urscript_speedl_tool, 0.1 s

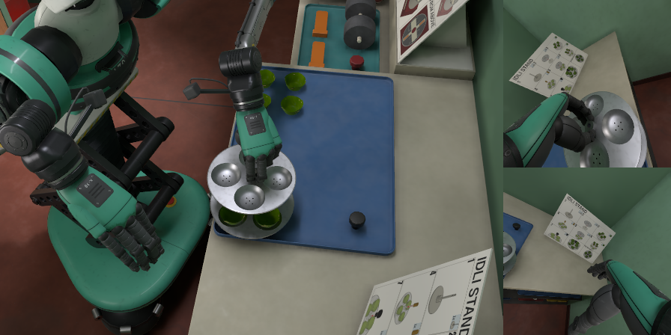R -199 754 455, 0 100 0, 85 0 -53, 96, tips 15 -12 123, 21 106 124, 4 106 125, -13 107 122, -28 104 102. L -10 927 704, 0 100 -2, -32 2 95, 13, tips 15 -32 124, 24 -60 125, 6 -60 126, -10 -43 56, -22 -42 51. Base. Camera 1073, -1 79 61, 100 1 0

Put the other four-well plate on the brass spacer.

speedl(in_tool([0.000, 0.000, 0.000, 0.00, 0.00, 0.00]), a=5) # right
rq_move(0) # right
set_thumb([0.000, 0.000, 0.000]) # right
set_index([0.000, 0.000, 0.000]) # right
set_middle([0.000, 0.000, 0.000]) # right
set_ring([0.000, 0.000, 0.000]) # right
set_little([0.000, 0.000, 0.000]) # right
speedl(in_tool([-0.004, -0.001, 0.003, 0.00, 0.00, -0.04]), a=5) # left
rq_move(255) # left
set_thumb([0.000, 0.000, 0.000]) # left
set_index([0.000, 0.000, 0.000]) # left
set_middle([0.000, 0.000, 0.000]) # left
set_ring([0.000, 0.000, 0.000]) # left
set_little([0.000, 0.000, 0.000]) # left
set_base([0.000, 0.000, 0.00])
